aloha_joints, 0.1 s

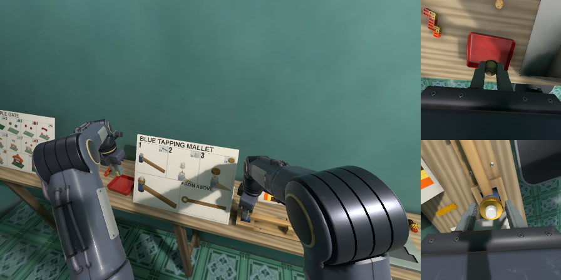R joints -54 47 -39 96 11 54 121, 447 -21 80, 0 0 -100, -97 26 0, 50. L joints 25 37 -19 61 -5 71 -38, 477 555 100, 0 0 -100, 0 -100 0, 19. Torso joints 452. Base. Camera 57 24 680, 77 20 -60, 25 -97 0
[0.436, 0.639, -0.324, 1.071, -0.082, 1.238, -0.656, 0.17, -0.948, 0.815, -0.679, 1.671, 0.198, 0.937, 2.107, 0.46, 0.452, 0.000, 0.000, 0.000]

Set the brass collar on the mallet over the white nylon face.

[0.436, 0.639, -0.324, 1.072, -0.082, 1.237, -0.656, 0.00, -0.919, 0.800, -0.631, 1.668, 0.152, 0.936, 1.962, 0.46, 0.452, 0.000, 0.000, 0.000]
